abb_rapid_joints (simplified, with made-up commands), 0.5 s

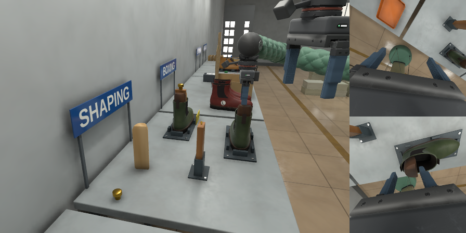R joints 107 81 -94 124 99 -98 63, 575 -458 243, 0 0 -100, -33 -94 0, 60. L joints 113 28 -87 107 -67 97 -98, 640 -27 402, 0 0 -100, 0 -100 0, 110. Torso joints 576. Camera 950 390 502, -11 -93 -35, -99 11 0
T_ROB_R: MoveAbsJ [106.5,81.0,-94.3,124.5,98.8,-98.3,63.4], v10, fine, tool0;
T_ROB_R: g_MoveTo 59.7;
T_ROB_L: MoveAbsJ [112.9,27.7,-86.7,107.4,-66.7,96.8,-98.2], v10, fine, tool0;
T_ROB_L: g_MoveTo 110.0;
Set_torso [576.3];

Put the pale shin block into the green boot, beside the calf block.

T_ROB_R: MoveAbsJ [106.0,68.6,-96.9,109.9,97.6,-95.5,58.0], v300, fine, tool0;
T_ROB_R: g_MoveTo 63.8;
T_ROB_L: MoveAbsJ [112.8,27.7,-86.7,107.5,-66.7,96.7,-98.1], v10, fine, tool0;
Set_torso [577.4];
